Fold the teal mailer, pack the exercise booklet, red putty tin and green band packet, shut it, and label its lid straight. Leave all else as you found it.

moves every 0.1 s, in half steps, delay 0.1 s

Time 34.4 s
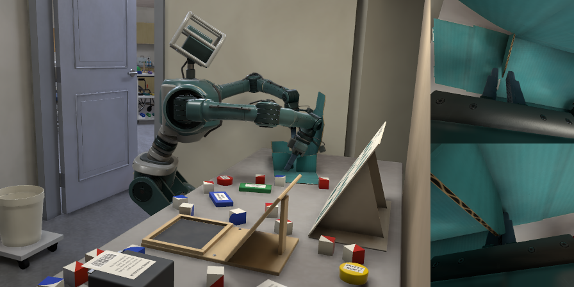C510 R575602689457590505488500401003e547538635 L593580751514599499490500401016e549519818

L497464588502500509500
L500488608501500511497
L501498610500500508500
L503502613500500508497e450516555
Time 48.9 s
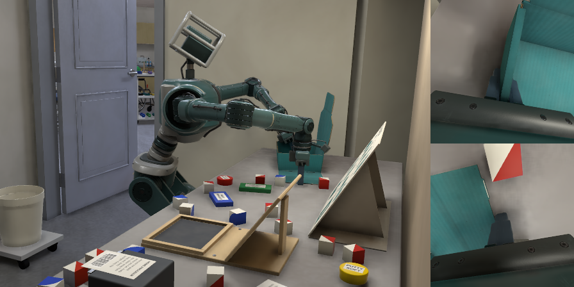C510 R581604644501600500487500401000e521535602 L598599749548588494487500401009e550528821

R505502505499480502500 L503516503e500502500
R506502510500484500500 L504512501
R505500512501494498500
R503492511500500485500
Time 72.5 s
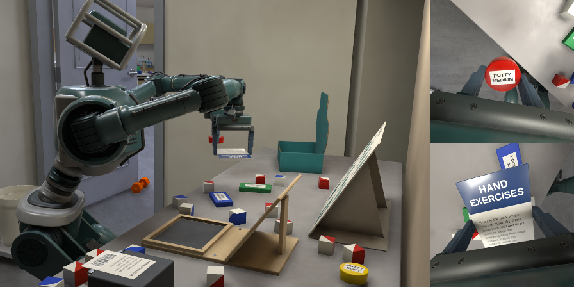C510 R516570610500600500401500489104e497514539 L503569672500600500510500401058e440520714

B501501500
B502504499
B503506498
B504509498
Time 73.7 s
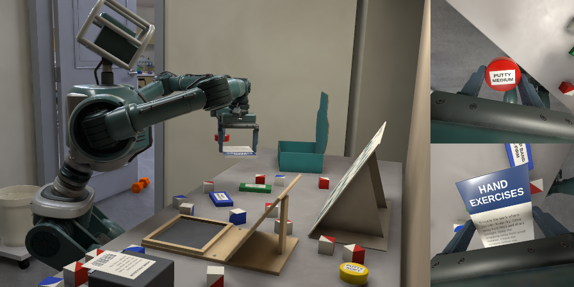C510 R522570623500600500400500491104e501514553 L510569685500600500508500400058e449520730

B513529493
B513530493
B515532492
B516534492
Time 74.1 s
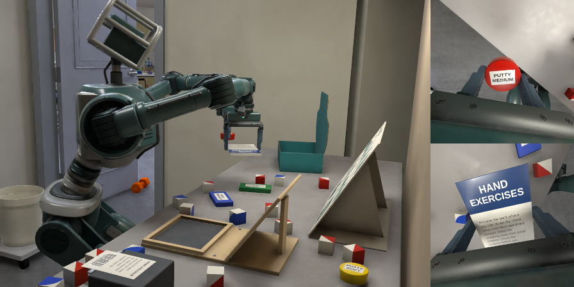C510 R527570634500600500400500493104e505514564 L516569695500600500506500400058e457520743

B516536492
B517537492
B517538491
B518539491
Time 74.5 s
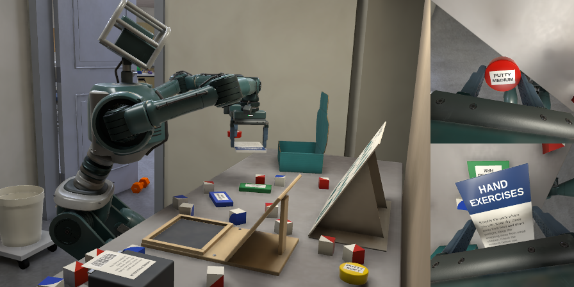C510 R534570646500600500400500496104e510514578 L524569708500600500503500400058e466520757

B518540490
B519541491
B519541491
B519542490
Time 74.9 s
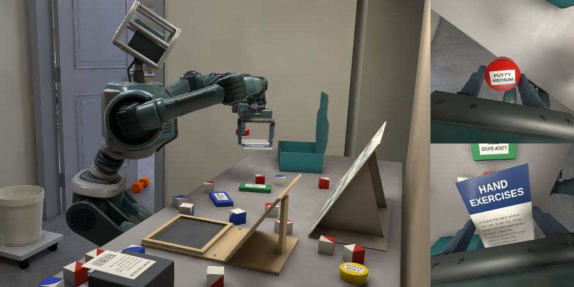C510 R542570660500600500400500499104e516514593 L533569723500600500501500400058e476520773

B519542490
B519541490
B519541491
B519541490
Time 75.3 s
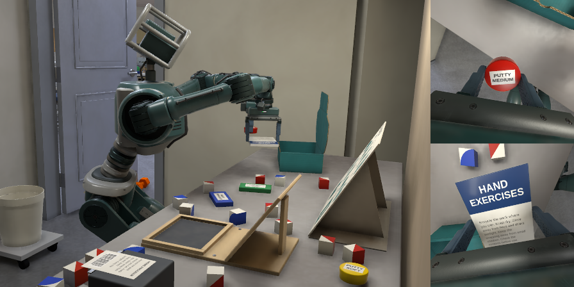C510 R550570675500600500400500501104e522514608 L544569737500600500498500400058e488520789

B519541490
B518540490
B518540491
B518539491
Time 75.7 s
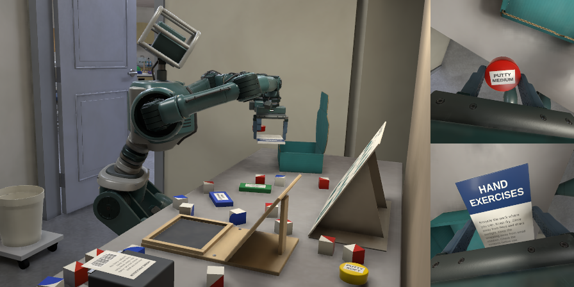C510 R558570688500600500400500504104e529514622 L554569751500600500495500400058e500520804

B517538492
B517537492
B516536492
B516534492
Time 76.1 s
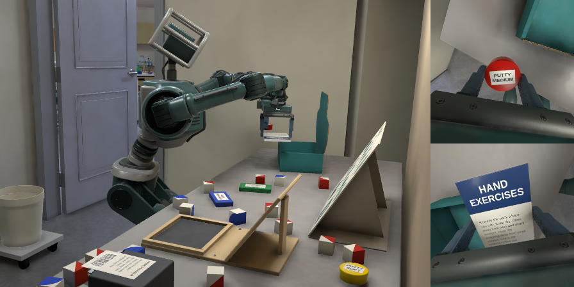C510 R567570701500600500400500507104e535514635 L564569764500600500493500400058e511520818

B515532492
B514530493
B513529493
L500500500 B512527494
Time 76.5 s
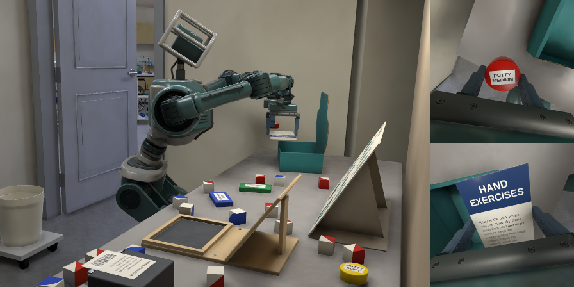C510 R574570711500600500400500509104e541514646 L572569774500600500490500400058e520520830

B511525494
B510523495
B509521495
B509518496
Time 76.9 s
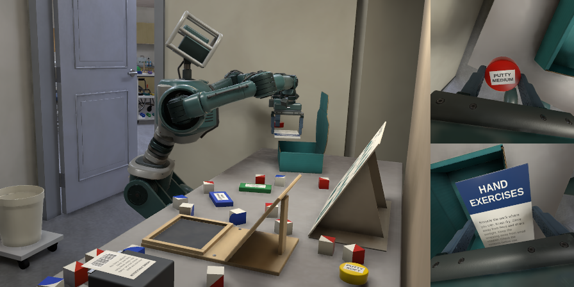C510 R579570719500600500401500511104e545514654 L579569782500600500489500401058e528520838

B508516496
B506514497
B505511497
B504508498
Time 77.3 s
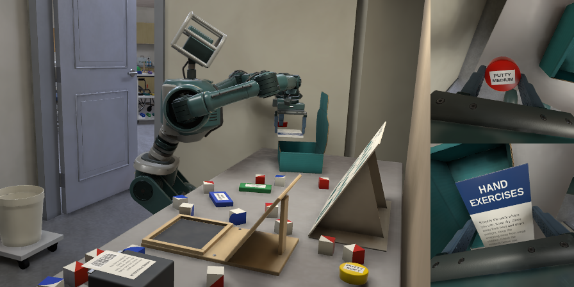C510 R583570724500600500401500512104e548514659 L583569787500600500488500401058e532520843

B503506499
hold
hold
hold
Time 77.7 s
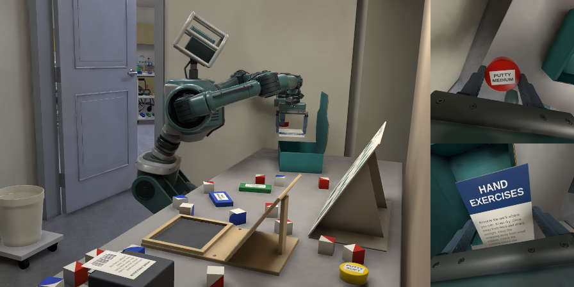C510 R584570726500600500401500512104e549514660 L585569789500600500487500401058e533520844

hold
hold
R516500486
R530506473
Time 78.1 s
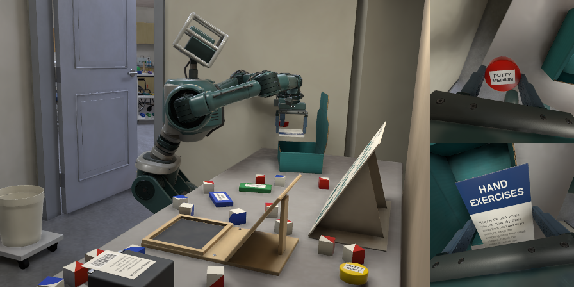C510 R585570725500600500401500512104e549514660 L585569788500600500487500401058e533520844

R538530467
R534556472
R522578481501502498500
R508586492
